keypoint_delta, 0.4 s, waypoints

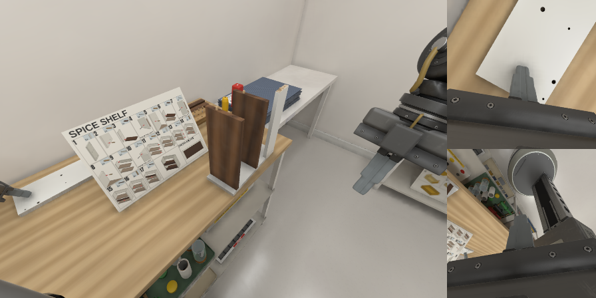R 241 263 199, -29 94 -20, 58 0 -82, 0. L -699 556 386, 17 90 41, 92 0 -39, 0. Base. Head 13 42. Camera 586, 0 67 74, 100 0 0

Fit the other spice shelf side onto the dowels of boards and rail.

R498500501497500504503500497 L463507462503502495495502499 B500500500
